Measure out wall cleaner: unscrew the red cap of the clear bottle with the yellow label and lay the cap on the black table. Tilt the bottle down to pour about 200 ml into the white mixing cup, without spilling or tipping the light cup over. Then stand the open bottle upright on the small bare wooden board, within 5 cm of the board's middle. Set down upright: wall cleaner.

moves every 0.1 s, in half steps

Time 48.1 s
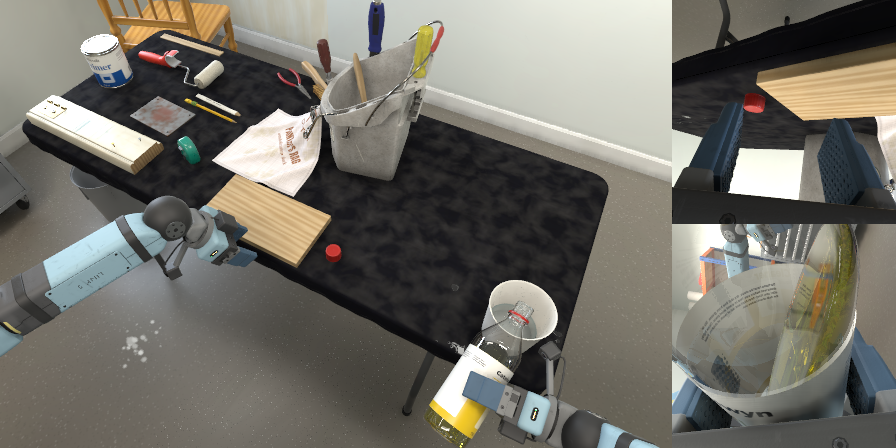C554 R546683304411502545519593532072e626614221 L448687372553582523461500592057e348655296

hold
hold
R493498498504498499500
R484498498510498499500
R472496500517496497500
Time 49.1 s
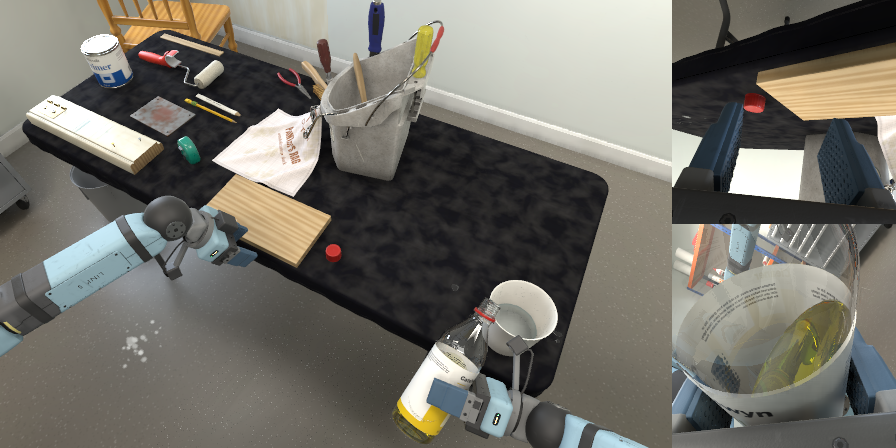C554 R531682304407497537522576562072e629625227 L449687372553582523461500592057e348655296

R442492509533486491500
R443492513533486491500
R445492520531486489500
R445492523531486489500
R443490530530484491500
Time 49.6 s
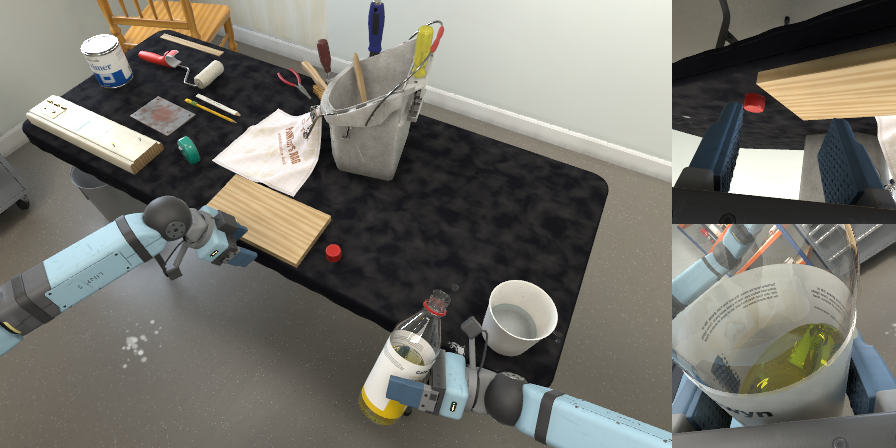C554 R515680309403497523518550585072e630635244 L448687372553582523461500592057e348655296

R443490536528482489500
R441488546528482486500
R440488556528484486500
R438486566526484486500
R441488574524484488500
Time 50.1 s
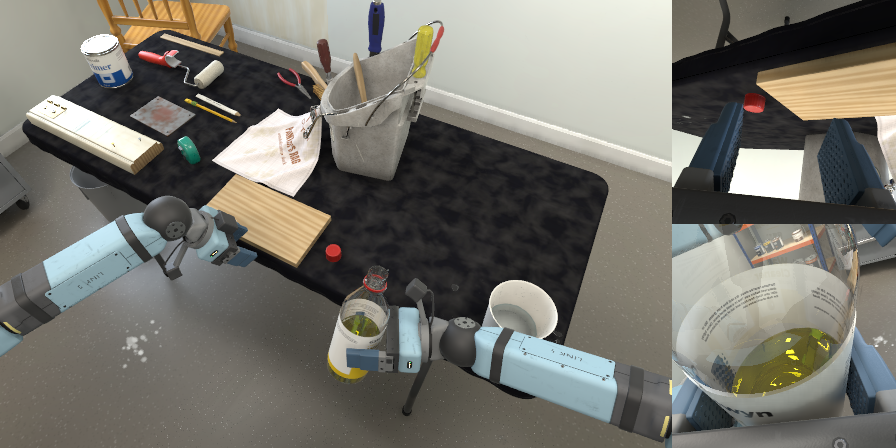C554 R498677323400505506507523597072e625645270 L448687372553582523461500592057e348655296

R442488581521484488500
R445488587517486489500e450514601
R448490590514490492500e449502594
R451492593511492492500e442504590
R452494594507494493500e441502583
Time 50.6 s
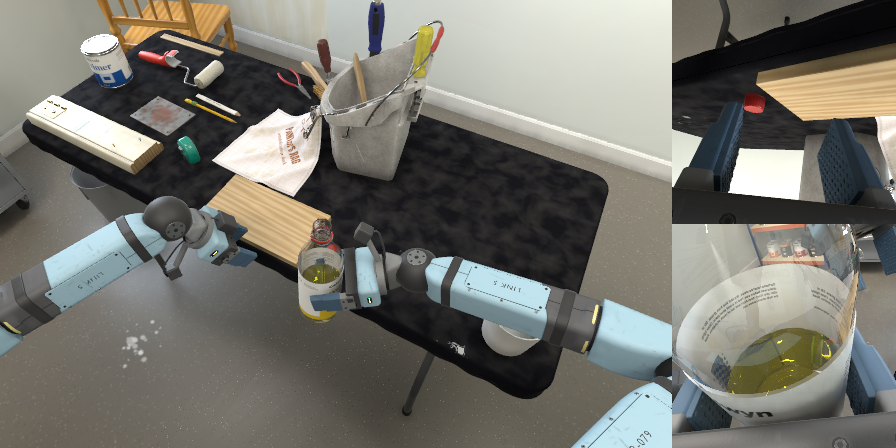C554 R483675347401515495496506600072e611649297 L448687372553582523461500592057e348655296

R453496596506496494500e437502578
R453498596507498496500e438498571
R452500597506500497500
R452502597503502497500
R451504595
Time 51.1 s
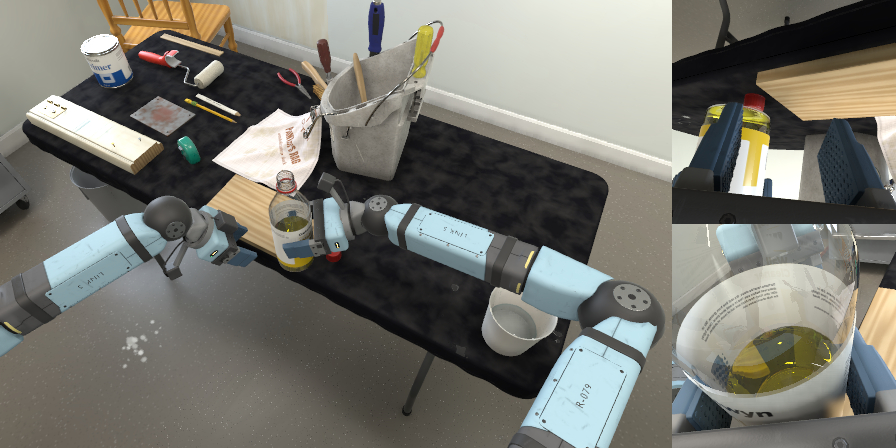C554 R469675374402520493493501600072e593649317 L448687372553582523461500592057e348655296

R449506594501504499500
R449510594501506499500e421506551
R449512591500508500500e420504547
R449516586500508500500
R458520569500506500500
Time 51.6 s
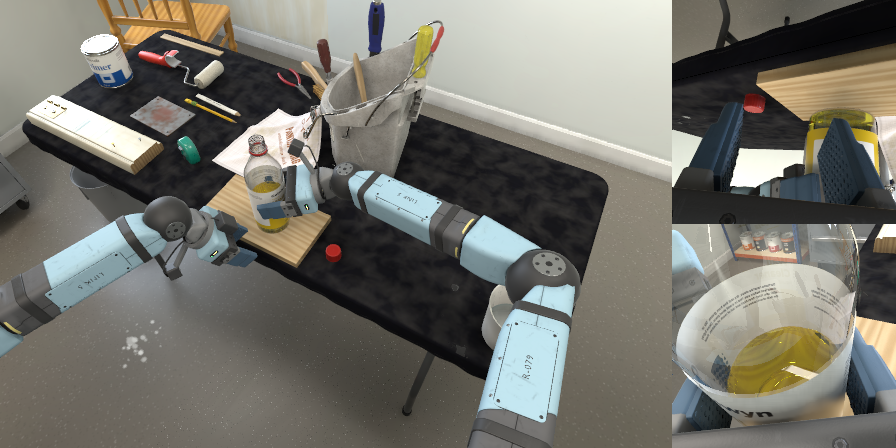C554 R454678399402521497497500600072e570652331 L448687372553582523461500592057e348655296

R470522552500506500500
R483524531
R494522514
R501518504
R501512501
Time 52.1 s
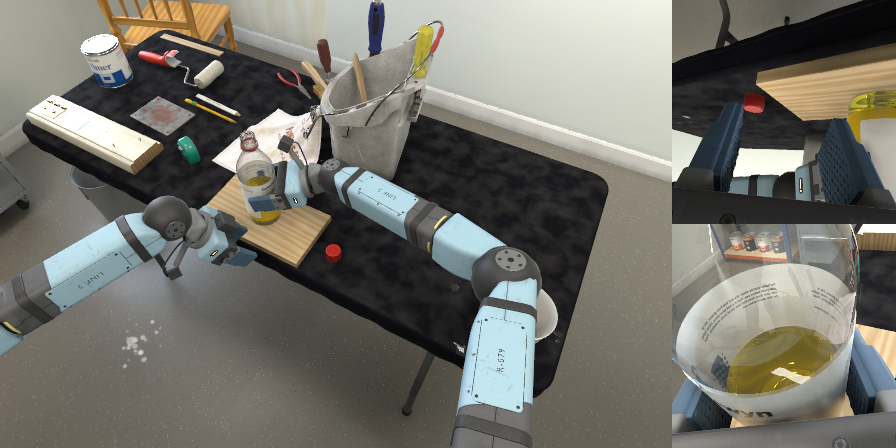C554 R449684407402521500500500600072e561656334 L448687372553582523461500592057e348655296

hold
hold
hold
hold
hold
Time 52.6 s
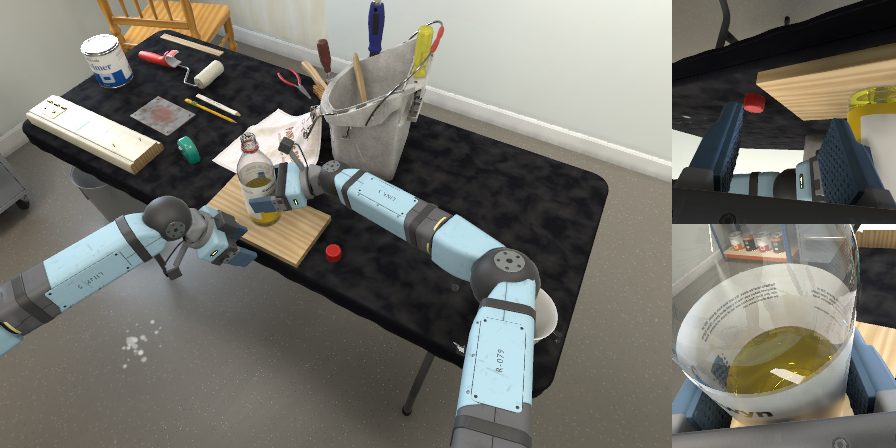C554 R449685407402521500500500600072e561657334 L448687372553582523461500592057e348655296

hold
hold
hold
hold
hold
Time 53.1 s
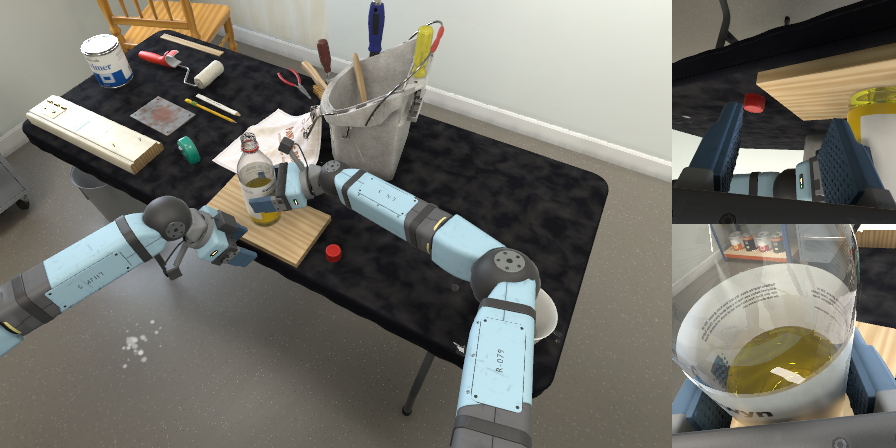C554 R449685407402521500500500600072e561657334 L448687372553582523461500592057e348655296

R501500499500500500522
hold
hold
hold
hold
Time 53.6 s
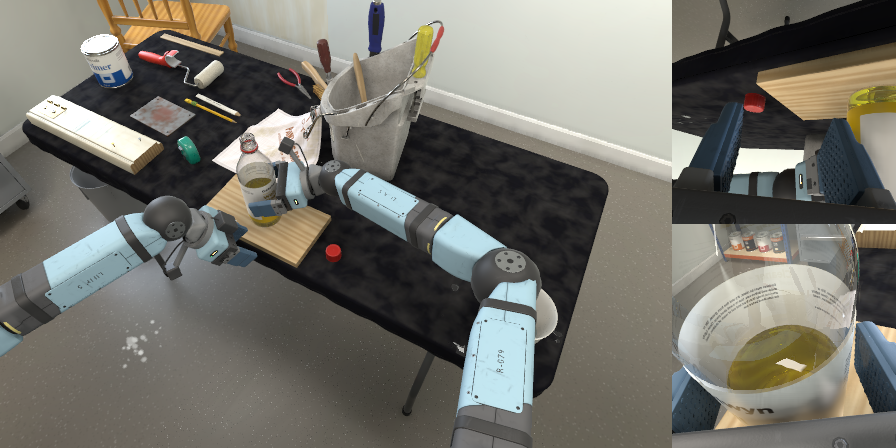C554 R449684407402521500500500600094e561657334 L448687372553582523461500592057e348655296

hold
R503500500
R514498500
R528494500
R552486499
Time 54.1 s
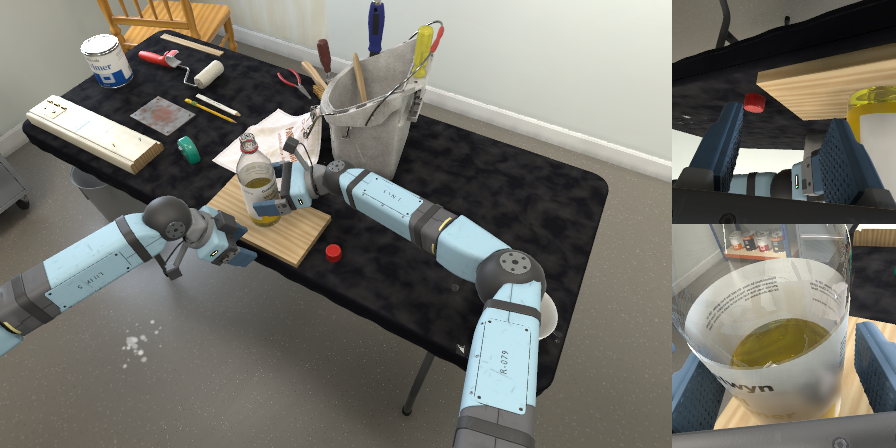C554 R452684407402521500500500600094e564657333 L448687372553582523461500592057e348655296

R572480500e550484480
R579476498e554478475
R575474500e548480478 Le500506500
R552482499500500500500
R531488500
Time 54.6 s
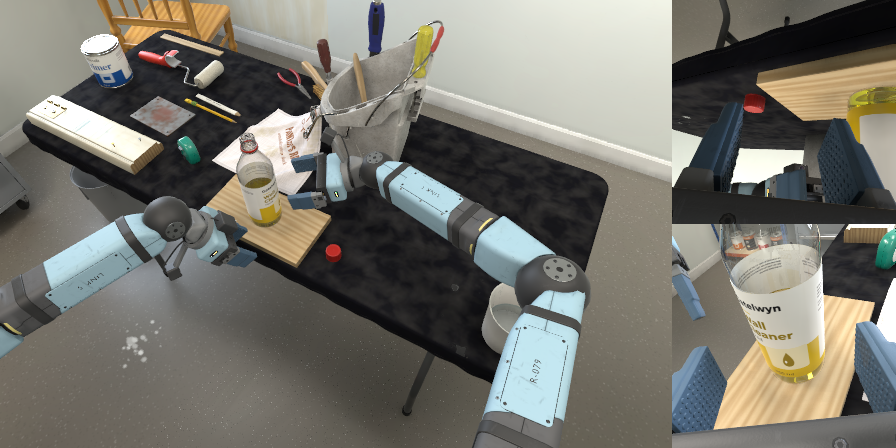C554 R471678406402521500500500600094e576652328 L448687372553582523461500592057e348656296

R514492500
hold
hold
hold
R500500500
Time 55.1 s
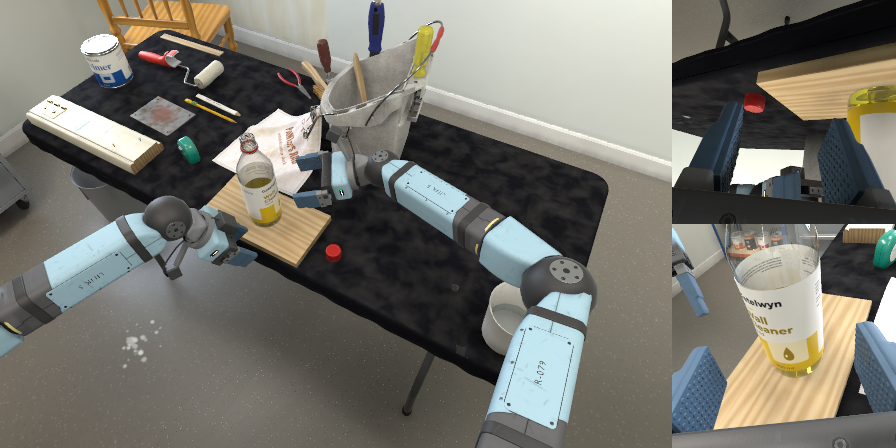C554 R473677406402521500500500600094e578652327 L449687372553582523461500592057e348656296

hold
hold
hold
hold
hold
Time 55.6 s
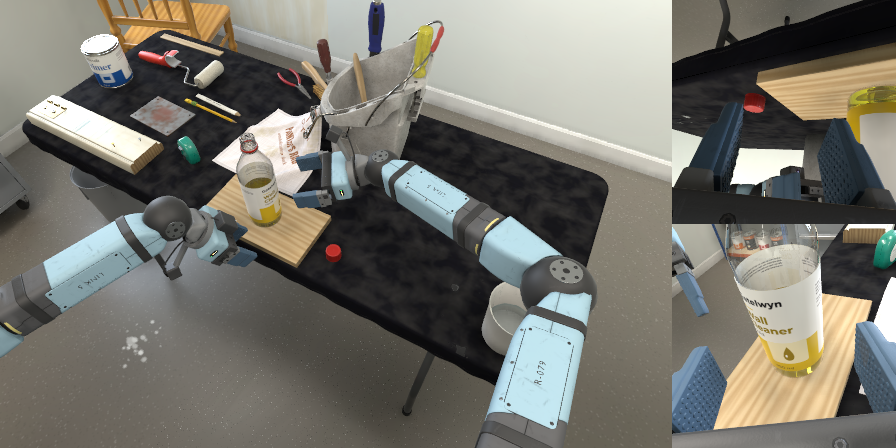C554 R473677406402521500500500600094e578652327 L448687372553582523461500592057e348656296

hold
hold
hold
hold
hold
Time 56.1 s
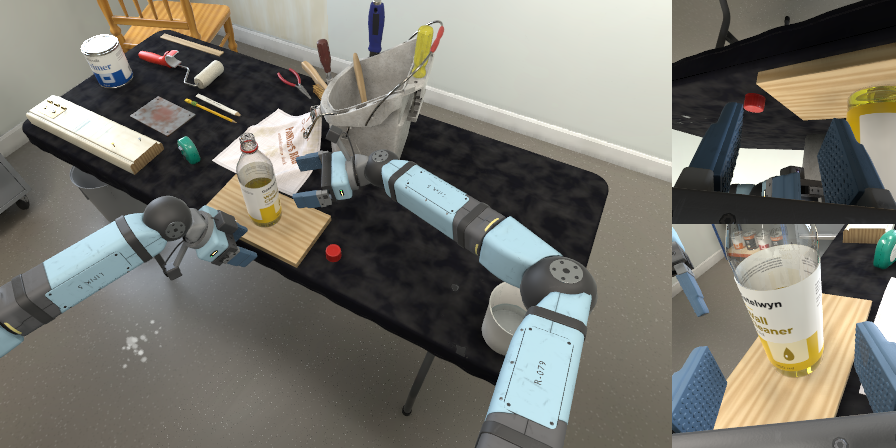C554 R473677406402521500500500600094e578652327 L448687372553582523461500592057e348656296

hold
hold
hold
hold
hold
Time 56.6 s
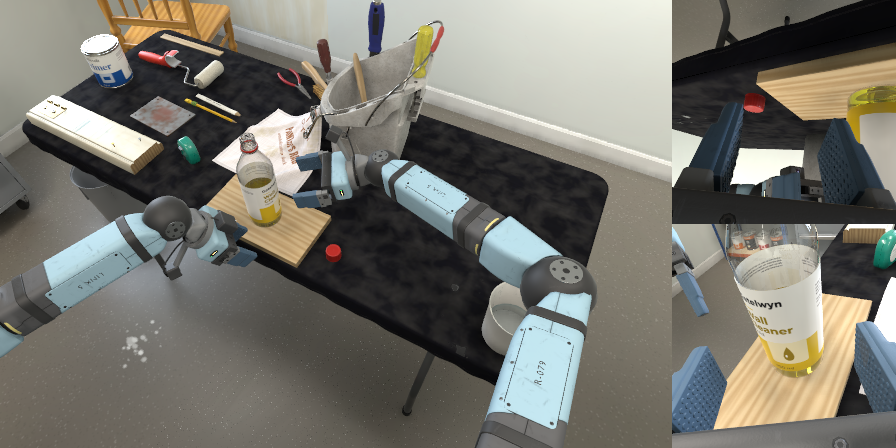C554 R473677406402521500500500600094e578652327 L448687372553582523461500592057e348656296

done
